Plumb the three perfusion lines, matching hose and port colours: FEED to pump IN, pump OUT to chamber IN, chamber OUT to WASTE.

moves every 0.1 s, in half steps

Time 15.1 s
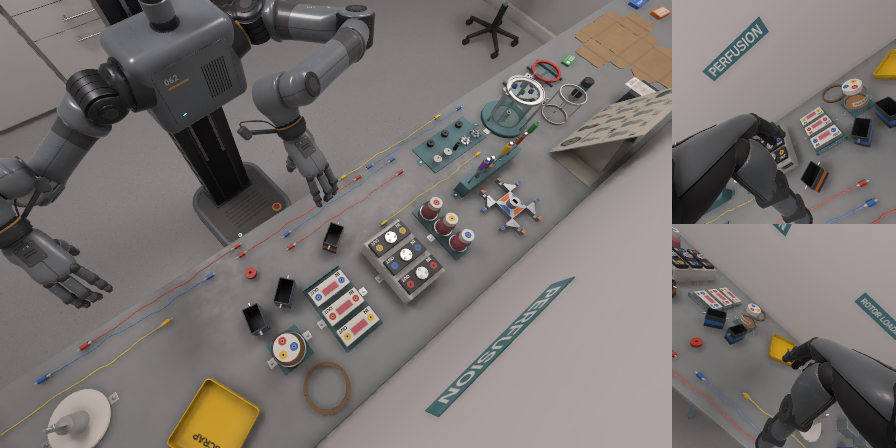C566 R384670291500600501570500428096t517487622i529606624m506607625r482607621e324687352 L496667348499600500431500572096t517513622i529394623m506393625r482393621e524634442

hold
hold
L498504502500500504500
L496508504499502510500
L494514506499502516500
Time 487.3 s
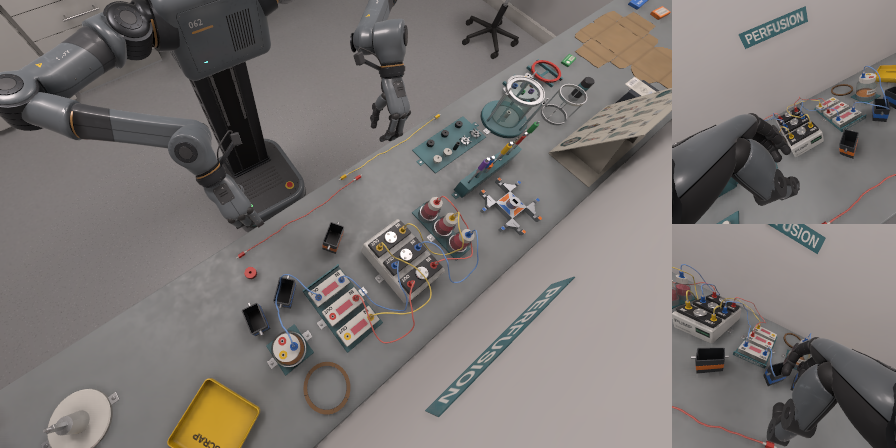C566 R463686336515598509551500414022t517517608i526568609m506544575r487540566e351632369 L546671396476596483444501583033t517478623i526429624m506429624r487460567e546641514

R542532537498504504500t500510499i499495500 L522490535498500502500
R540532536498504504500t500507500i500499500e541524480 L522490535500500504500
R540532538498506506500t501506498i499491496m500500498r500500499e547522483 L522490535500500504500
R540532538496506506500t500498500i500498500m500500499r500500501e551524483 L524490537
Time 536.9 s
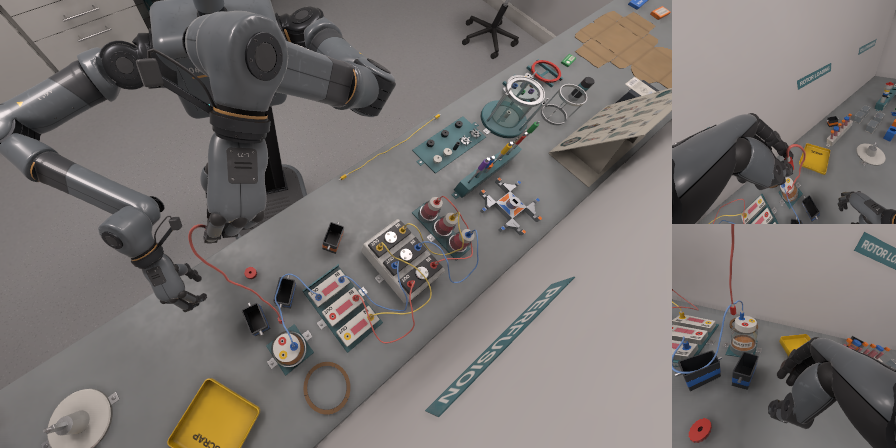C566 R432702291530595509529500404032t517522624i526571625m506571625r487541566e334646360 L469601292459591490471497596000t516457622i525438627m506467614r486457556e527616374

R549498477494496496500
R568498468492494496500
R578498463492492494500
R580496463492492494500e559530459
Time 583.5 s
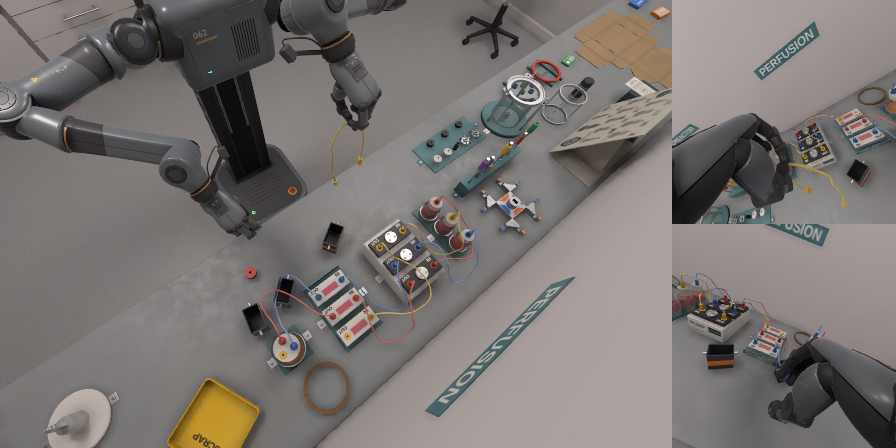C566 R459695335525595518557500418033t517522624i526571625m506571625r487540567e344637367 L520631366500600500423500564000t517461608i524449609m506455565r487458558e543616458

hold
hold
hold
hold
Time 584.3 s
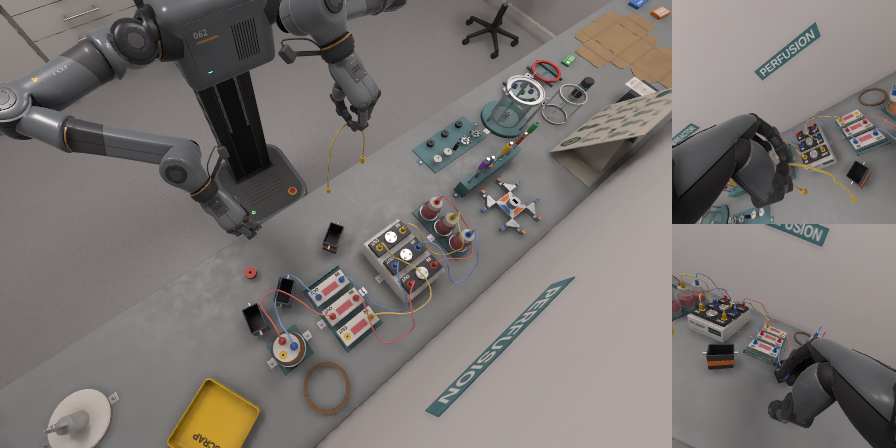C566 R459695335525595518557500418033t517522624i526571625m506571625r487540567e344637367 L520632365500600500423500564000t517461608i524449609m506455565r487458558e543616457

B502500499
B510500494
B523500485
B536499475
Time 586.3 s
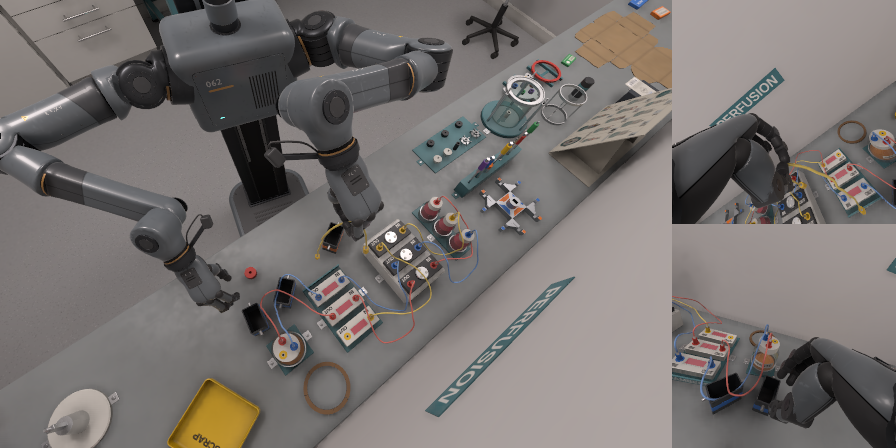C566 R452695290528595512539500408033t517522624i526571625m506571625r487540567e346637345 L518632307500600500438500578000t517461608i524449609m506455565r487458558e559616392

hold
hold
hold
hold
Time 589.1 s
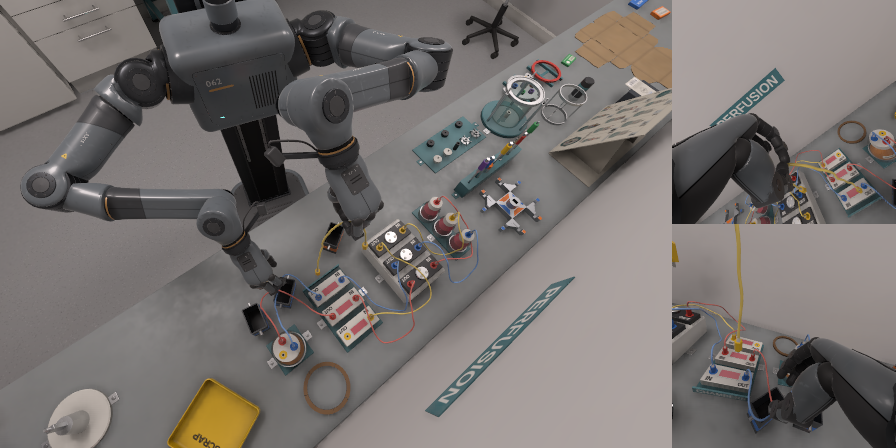C566 R478701302528595512539500408033t517522624i526571625m506571625r487540567e364656332 L518632307500600500438500578000t517461608i524449609m506455565r487458558e559616392

hold
hold
hold
hold
hold
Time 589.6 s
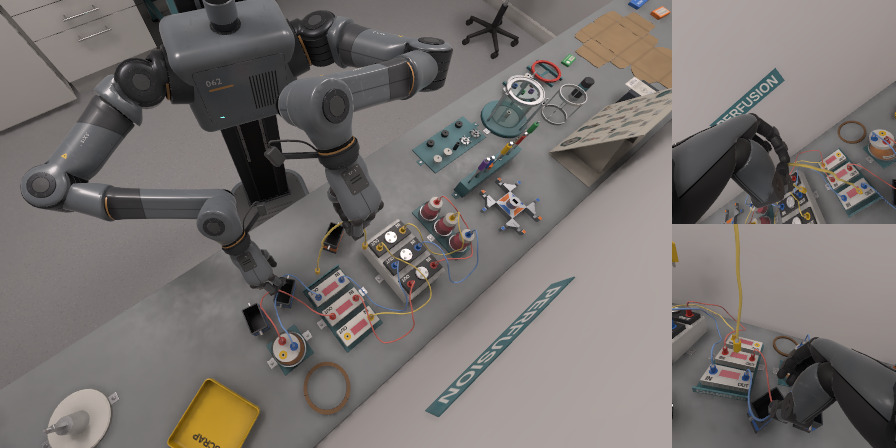C566 R478701302528595512539500408033t517522624i526571625m506571625r487540567e364656332 L518632307500600500438500578000t517461608i524449609m506455565r487458558e559616392

hold
hold
R514498499500500498500
R530498496500500496500
R552496495498500494500
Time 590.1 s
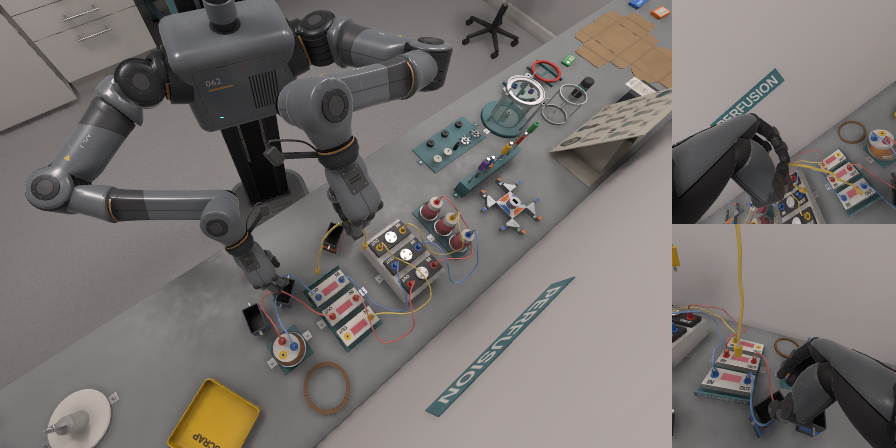C566 R482701301529595512539500408033t517522624i526571625m506571625r487540567e367657331 L518631308500600500438500578000t517461608i524449609m506455565r487458558e559616392

R570494494498500492500
R574496496500500492500
R568496500500500494500
R554496507498502496500e547510487
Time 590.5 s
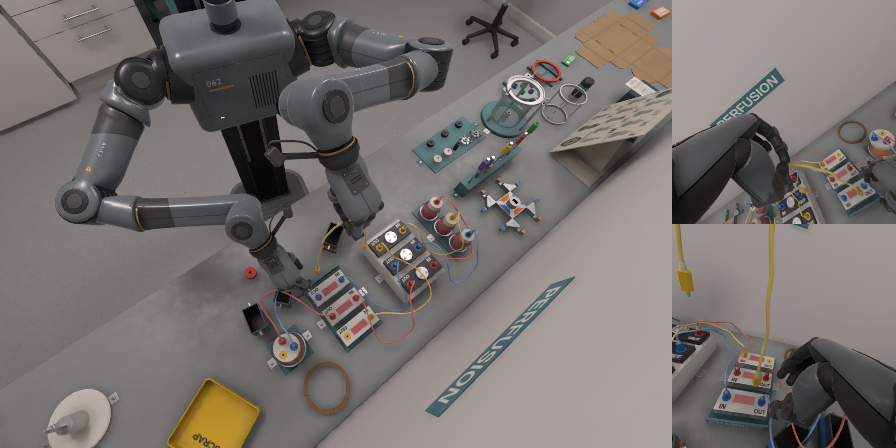C566 R497700301534593512539498408033t517522624i526571625m506571625r487540567e380663327 L518632307500600500438500578000t517461608i524449609m506455565r487458558e559616392

R539496512
R525498510500500498500
R516498507
hold
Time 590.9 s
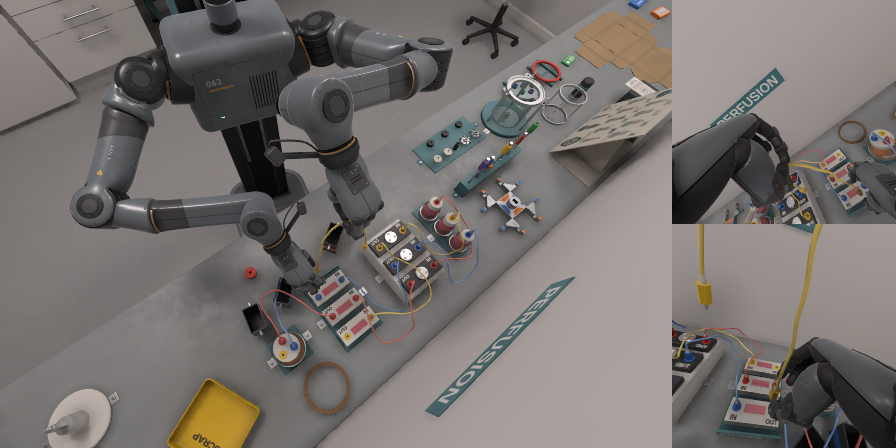C566 R504700302535593512539497408033t517522624i526571625m506571625r487540567e386664326 L518632308500600500438500578000t517461608i524449609m506455565r487458558e559616392

hold
hold
R500500504500500496500t500506500i500495500m500495500
R500500508500500494500
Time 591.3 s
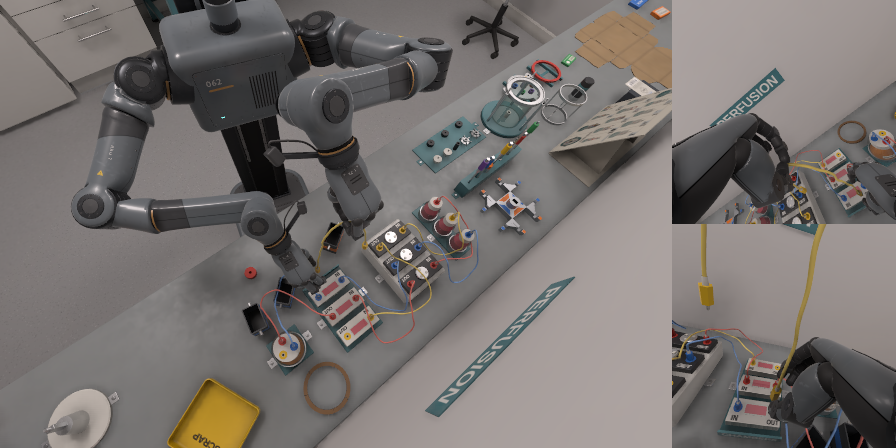C566 R504700303537592512539497408031t517523624i526570625m506570625r487540567e385664326 L518632307500600500438500578000t517461608i524449609m506455565r487458558e559616392

Rt500506500i500495500m500495500
Rt500505500i500495500m500495500
Rt500505500i500495500m500495500
Rt500505500i500495500m500495500
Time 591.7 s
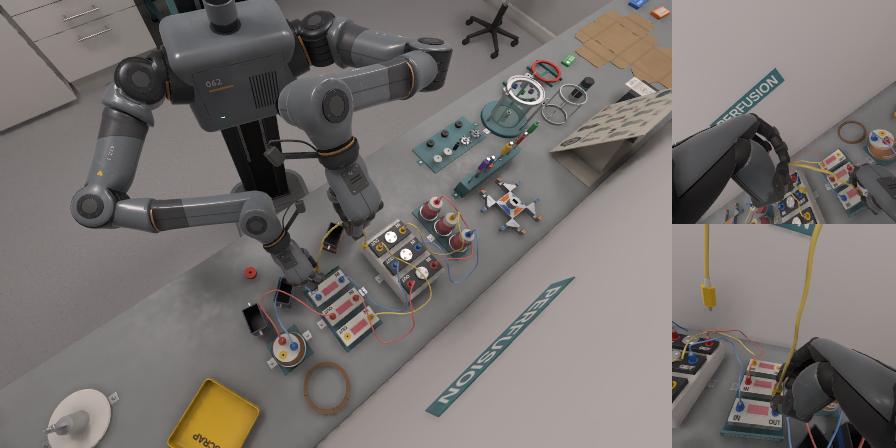C566 R504700303538592512539496408017t517530624i525563625m506563625r487540567e385665326 L518632307500600500438500578000t517461608i524449609m506455565r487458558e559616392

Rt500505500i500495500m500495500
Rt500505500i500495500m500495500
Rt500506500i500495500m500495500
Rt500501500i500499500m500495500
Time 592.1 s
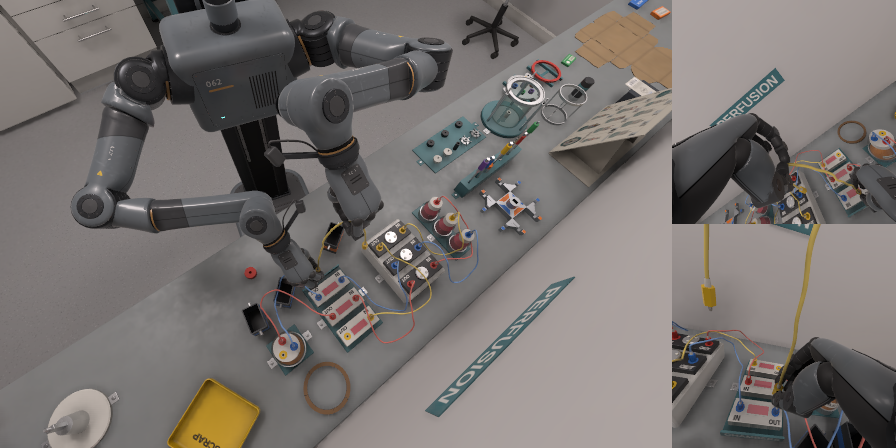C566 R504700303538592512539496408007t517535624i525559625m506557625r487540567e385665326 L518632307500600500438500578000t517461608i524449609m506455565r487458558e559616392

Rm500495500
Rt500505499i500496499m500499500
Rt503524491i499487495m500492495r500500498
Rt506541478i498477490m500484489r500500497
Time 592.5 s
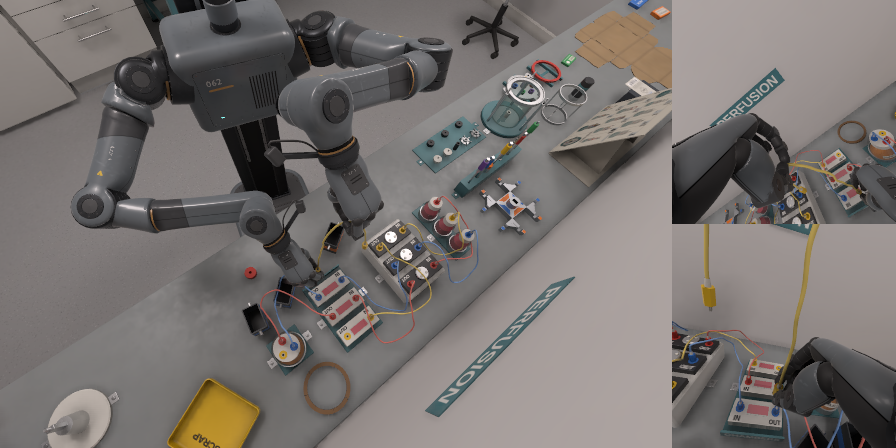C566 R504700303538592512539496408003t516537624i525559625m506553624r487541566e385665326 L518632307500600500438500578000t517461608i524449609m506455565r487458558e559616392

Rt510550466i498470485m500479485
Rt511546469i497468484m500484489r500500497
Rt511544470i497467483r500500497
hold
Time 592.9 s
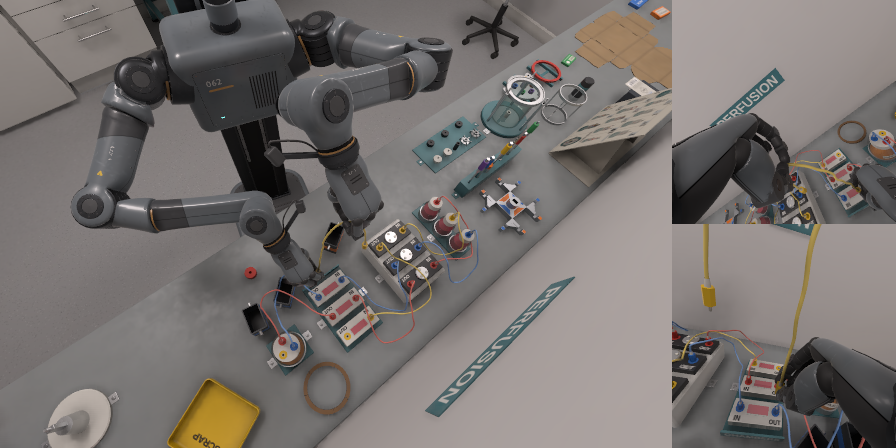C566 R504700303538592512539496408000t514542622i525561626m506548621r487541562e385665326 L518632307500600500438500578000t517461608i524449609m506455565r487458558e559616392

R500498500t512544470i497466482m500484489r500500497
R498488500 L500502500500500502500
R496474498 L500506500498500504500
R492454496502500498500i497465482r500501497 L502510502493500510500
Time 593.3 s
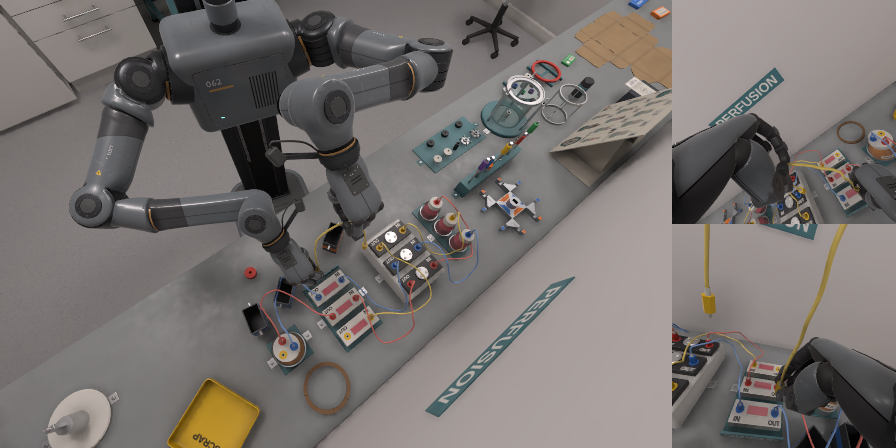C566 R504697303538592512539496408000t514542622i525561626m506548621r487541560e384664326 L518632307499600499438500578000t517461608i524449609m506455565r487458558e559617393

R490436495 L504514502493500514500
R488416493e495452488 L504518500491500515500
R487404491502500500500 L504522500489500517500
R487400491r500501499 L504522500491500519500
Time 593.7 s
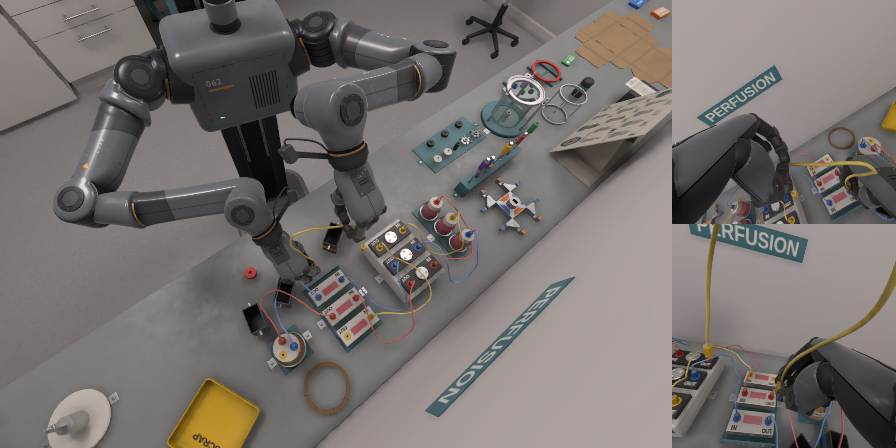C566 R501680302539591513539497408000t514542622i525560626m506548621r487542557e383655324 L518636307487599492438498578000t517461608i524449609m506455565r487458558e564621397

R485402491502500500500 L504522500491498519500
R484400493 L504522500489500519500
R486400493502500500500 L504524500489500519500
R488400493e504450494 L504524502489500519500
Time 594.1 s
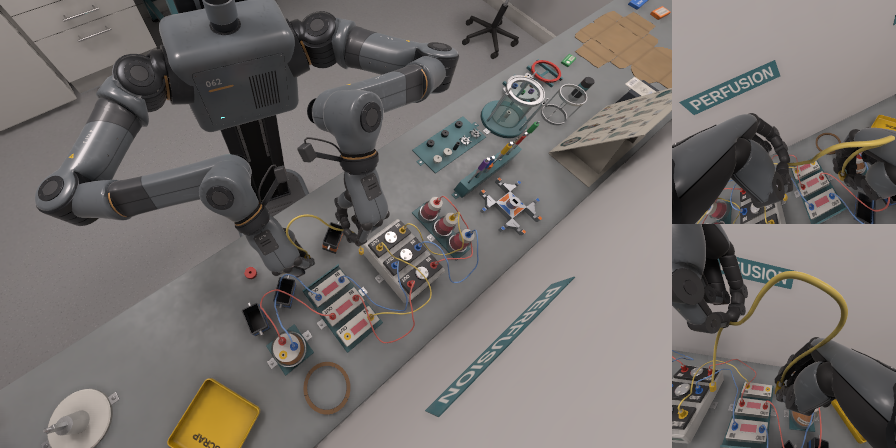C566 R498658300539591515539498408000t514542622i525560626m506548621r486542556e383645322 L519641307472595485438494578000t517461608i524449609m506455565r487458558e568627403

R490400491502500500500e508446494 L504524502489500517500
R494400494504500500500t513544471i497464481 L504522500491500517500
R496400496 L502524500491500519500
R500400498 L504528500491500519500
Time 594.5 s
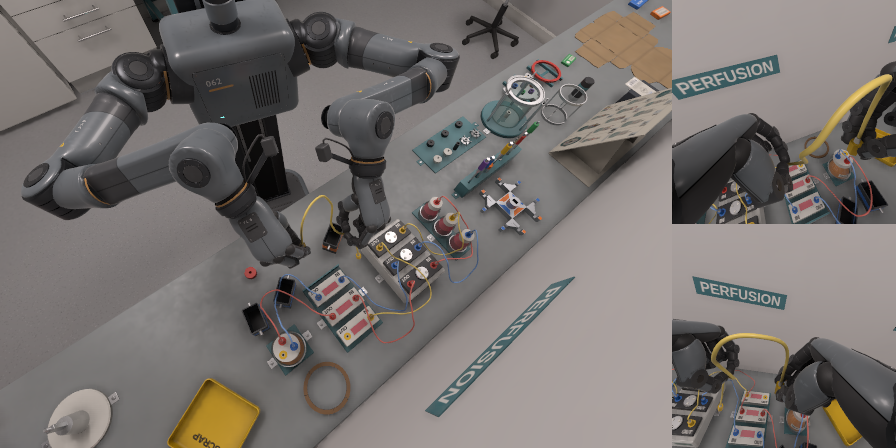C566 R496635298539591516539500408000t515542622i525561626m506547620r486542556e386634321 L519646307459589478439492579000t517461608i524449609m506455565r487458558e571632410

R502400500502500500500 L504536500493500518500
R502400500 L504544498495500516500
R502402498502500498500 L504550496497502516500
R502414498 L504548496499504514500
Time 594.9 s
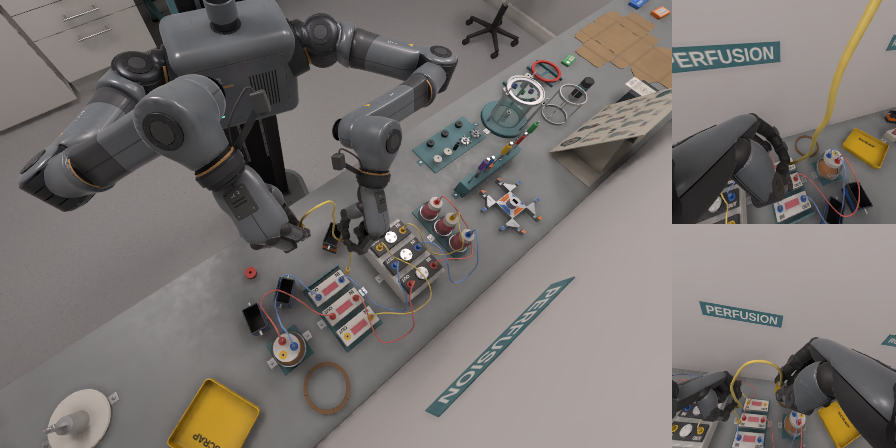C566 R497613298539590518539501408000t515542622i525561626m506547620r486543556e394623321 L519655306448582475441487580000t517461608i524449609m506455565r487458558e573638415

R502426498e524456507 L504542496501502510500
R500446500 L502530498
R500466500t513544471i497463480m500484490 L500518500500500502500
R498482498500500498500 L500510500500500502500
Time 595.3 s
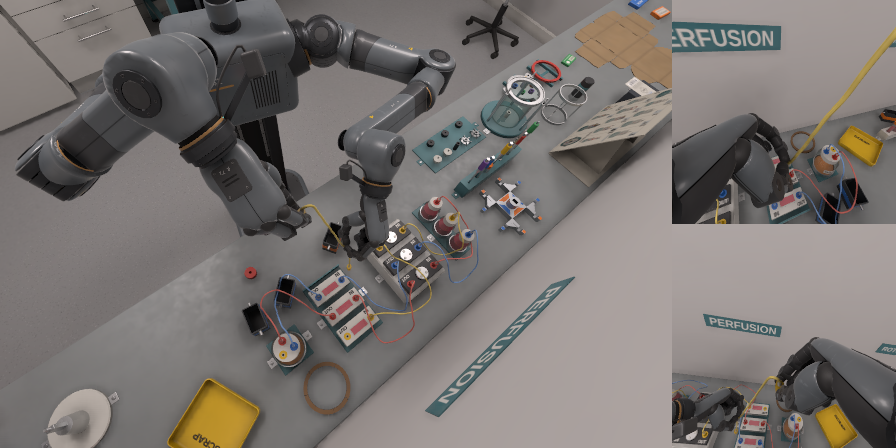C566 R497602298539590518539502408000t515542622i525561626m506547620r486543556e398616322 L520661305444579475443484580000t517461608i524449609m506455565r487458558e574642417

Le502496506
hold
hold
Ri497462479m500485489
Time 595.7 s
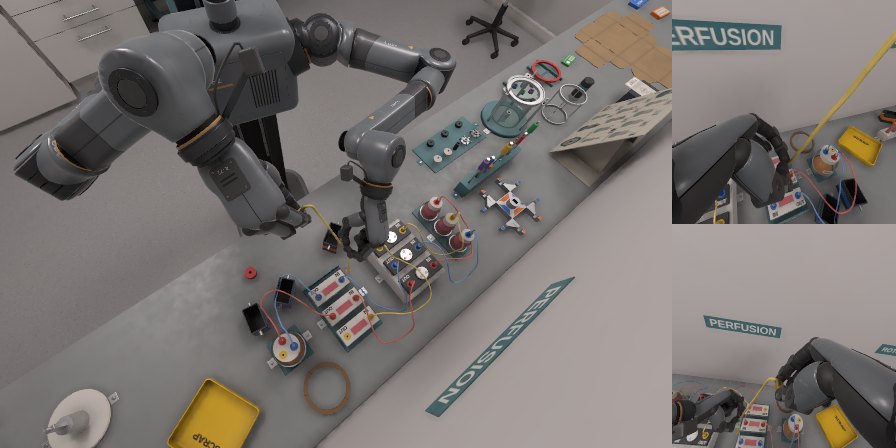C566 R497601297540590518539502408000t516542623i525561626m506546620r486543556e398616322 L520662305443578475443484580000t517461608i524449609m506455565r487458558e574641417

hold
Lt500498499i500502498m500501501r500500501
Lt500508502i501490500m500501505r500501504
Lt500518501i502479500m500500506r500501505
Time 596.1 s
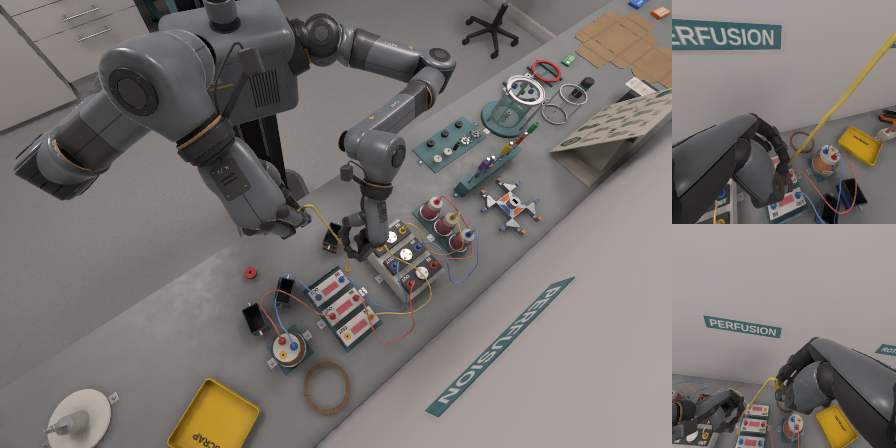C566 R497601297540590518539501408000t516542623i525561626m506546620r486543556e398616322 L520662305443579475443484580000t518462607i524448608m506456566r487458559e574641417

Lt500520501i502477501m500499507r500501506
R500502502 Lm500500506r500501505
Lt500506499r500501504
Lt500502499
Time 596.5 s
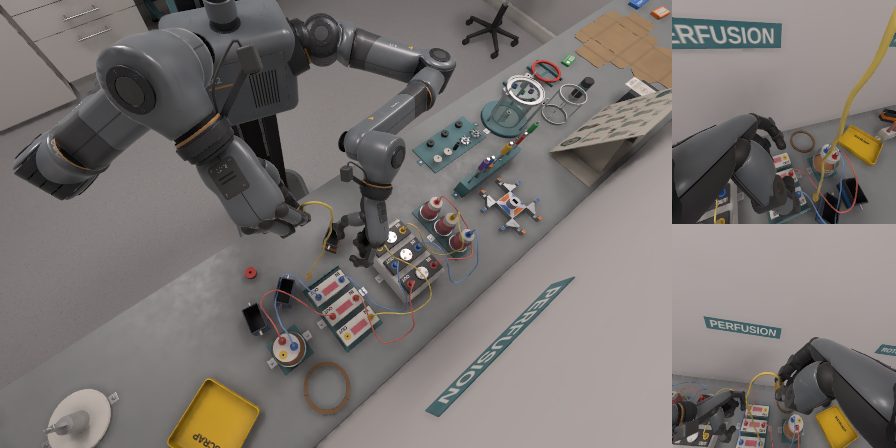C566 R497600298540590518539501408000t516542623i525561626m506546620r486543556e398615322 L520662305443579476443484580024t517481608i526425609m506456574r487460566e574641417

hold
Rt513544471i497461478
L502498502
L515494509
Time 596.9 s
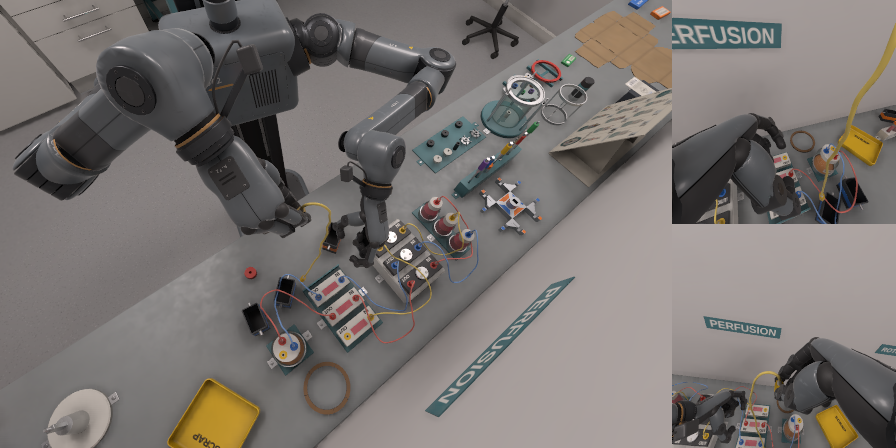C566 R497601298540590518539501408000t518542623i525562627m506542618r486543556e398616322 L520662305443579476443484580025t517482608i527425609m506456575r487460567e574641417

Rt511543472m500490493 L535488516
L553482523500502500500
Rt510541473i497459477m500496498 L566478530
L562480528
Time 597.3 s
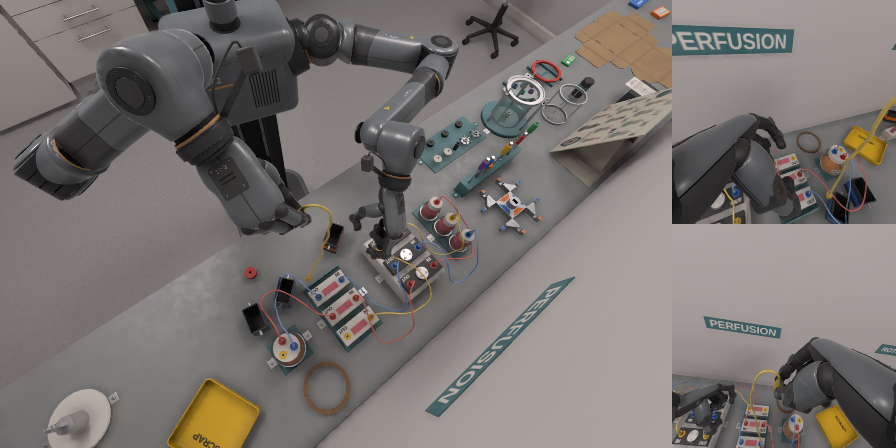C566 R497601298540590518539501408000t518543622i525563627m506536614r486543556e398616322 L531659310443579476443484581025t517482608i527425609m506456575r487460567e576637426

L543486521
L521492511502500498500
L508496502
hold
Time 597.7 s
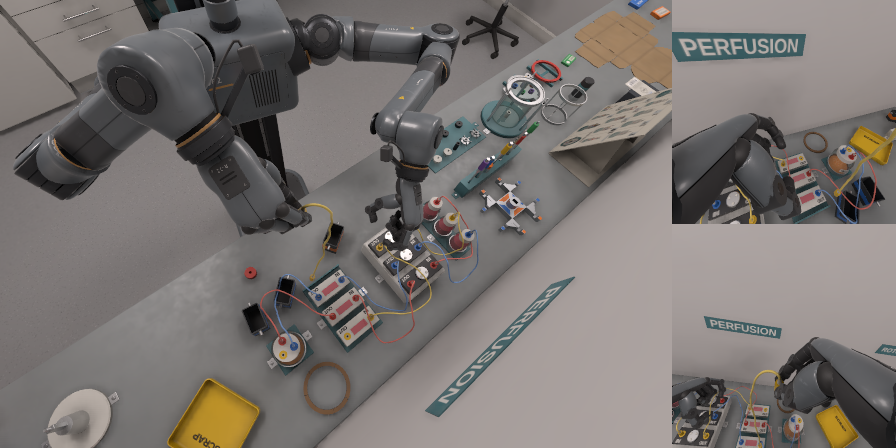C566 R497601298540590518539501408000t518543622i525563627m506536615r486543556e398616322 L537656313444579477443483581025t517482608i527425609m506456575r487460567e576635431

hold
hold
hold
Rt510541474i497458477
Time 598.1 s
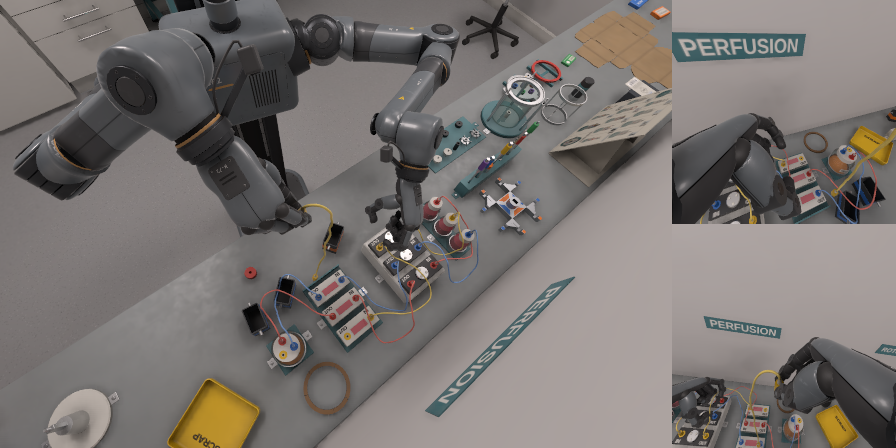C566 R497601298540590518539501408000t518543622i525563627m506536615r486543556e398616322 L537657313444579477443483581025t517482608i527425609m506456575r487460567e576635431

Lt500502504i500496505m500500505
Lt499510512i501486513m500495524
Lt499522515i502475514m500472543
Lt500527510i502477508m500448543
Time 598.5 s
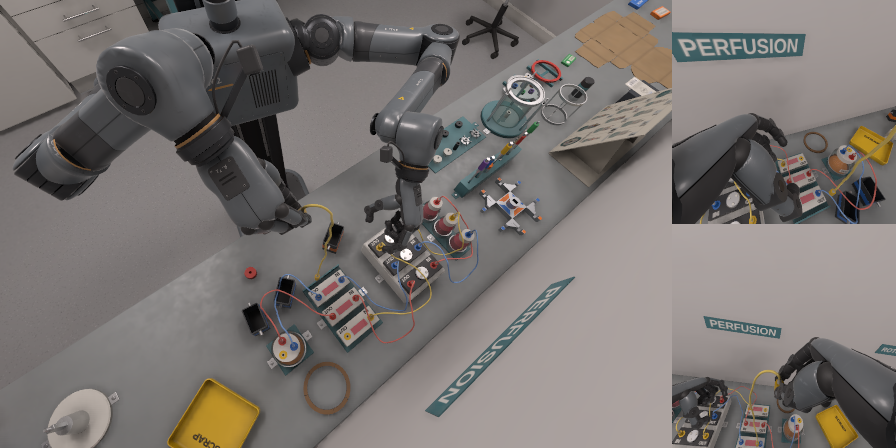C566 R497601298540590518539501408000t518543623i525563627m506536615r486543556e398616322 L537657313444579477443483581045t516492619i528410622m506451600r487460567e576635431

Li501487502m500442525
Li501494499m500464506
Rt510540475i497458476 Lt500504499m500482499
Rt511540475
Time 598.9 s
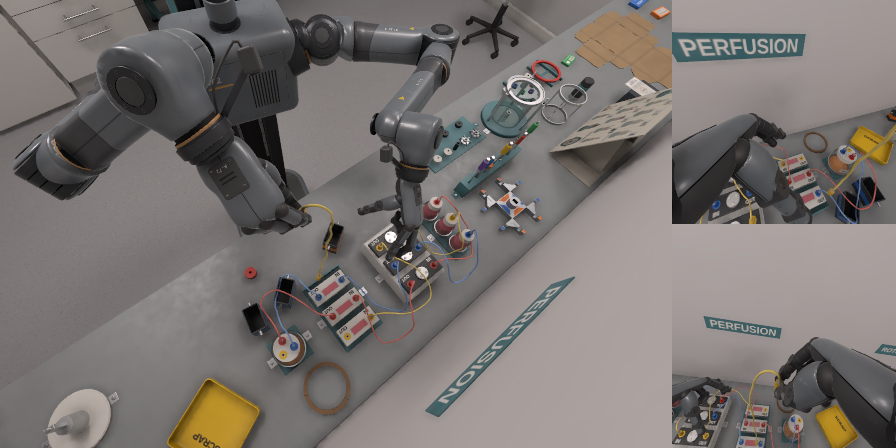C566 R497601298540590518539501408000t518543623i525563627m506536615r486543556e398616322 L537656313444579477443483581096t517512622i529396624m506396624r487460567e576635431

Rt509540475
hold
hold
L498504502t500499500i500499500m500502500
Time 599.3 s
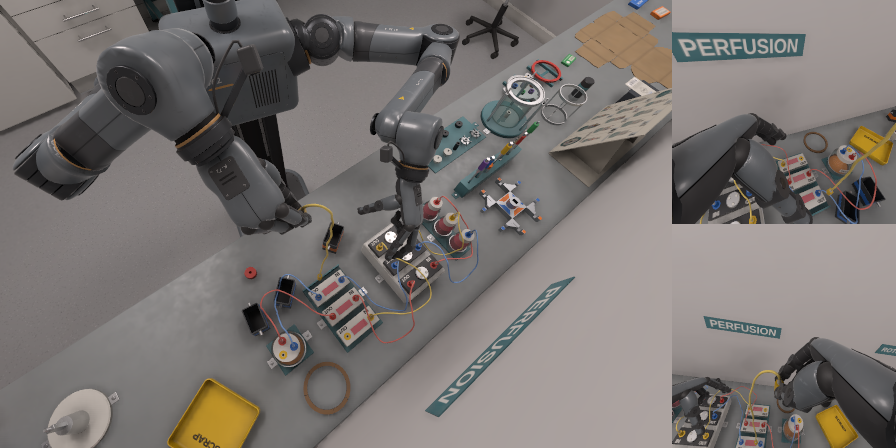C566 R497601298540590518539501408000t518543623i525563627m506536615r486543556e398616322 L537656313444579477443483581096t517513622i529397625m506393624r487460567e576635431

L496512502500502498500t500494502i500505500m500508500
L494522504500504496500t500489501i499510500m500513500
L492530504500504494500t500485501i499512500m500513500
L490536503500506492500t500487500i499511499m500513500
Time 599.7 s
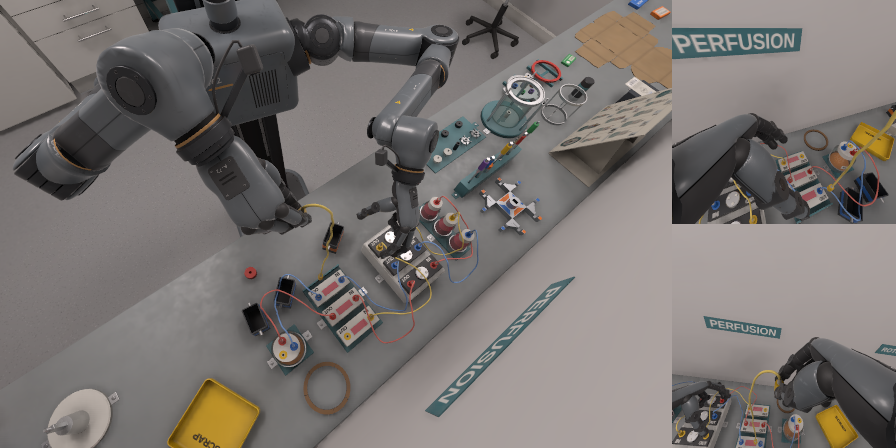C566 R497601298540590518539501408000t518543623i525563627m506536615r486543556e398616322 L536661314446581478444485582080t517502624i528407625m506405624r487460567e576636431

L488540503501506490500t500489500i499511500m500512500
L488542503501506490500t500488500i499512500m500512500
L490544501501506490500t500487500i499513500m500512500
L492542498499506490500t500489500i499511500m500512500
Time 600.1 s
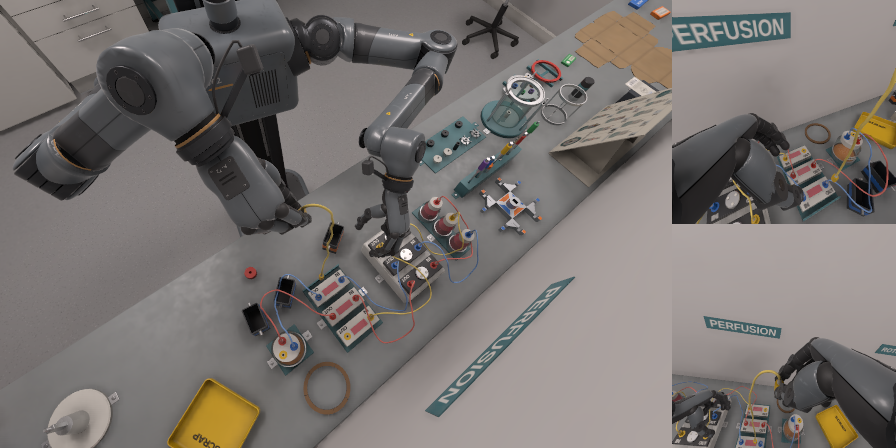C566 R497601298540590518539501408000t518543623i525563627m506536615r486543556e398616322 L534670314451585481447489584050t517487624i526422625m506420624r487460567e576639430

L492542496499506490500t500490500i500505500m500505500e499514490
L492542496501506490500t500498500i500504500m500505500e499512488
L492542496501508490500t500498500i500502500e499512488
L490542495501508490500t500497500i500503500m500502500e499516490
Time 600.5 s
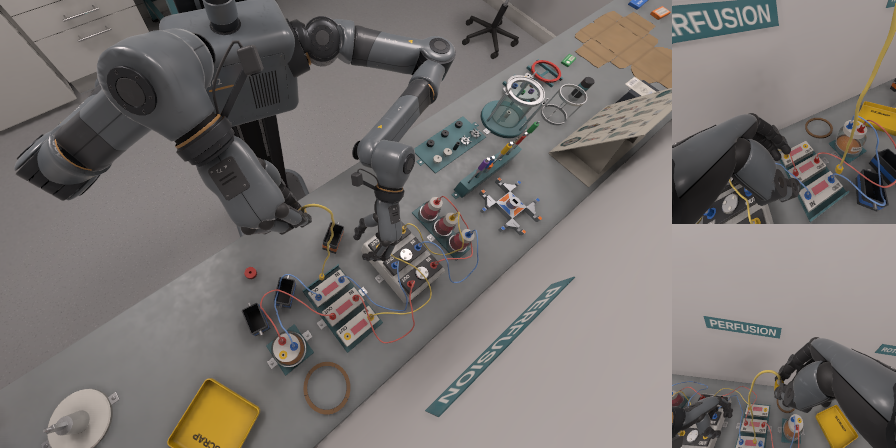C566 R497601298540590518539501408000t518543623i525563627m506536615r486543556e398616322 L532680313457589483451493587036t517480624i526428625m506427624r487460567e576643428

L490540497501506490500t501482496i499509498m500508498r500500498e497522488
L490540501501506490500t500498500i500501500m500501500r500499500e497522490
L488540503500506492500i500498500r500500501e498518496
L485538509498506492500r500500501
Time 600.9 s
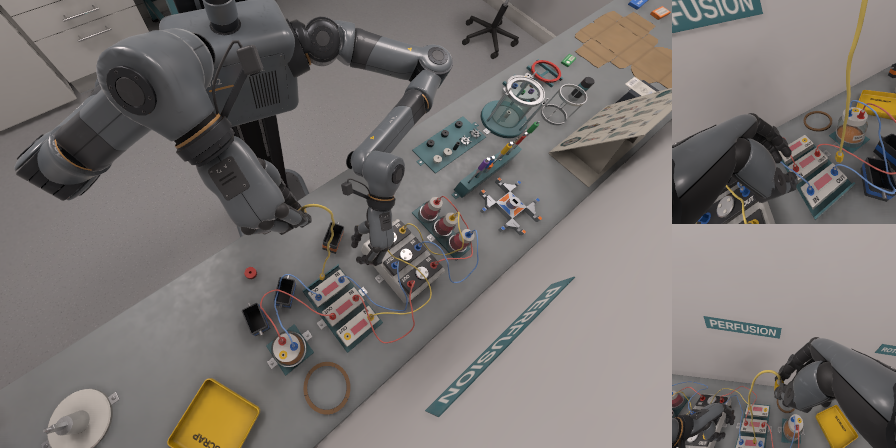C566 R497601298540590518539501408000t518543623i525563627m506536615r486543556e398616322 L530689313463592485455496589027t517474623i525431624m506430624r487459566e575647426

L485536513498506492500
L483536519500504492500
L483534523500504492500
L485530521500504492500
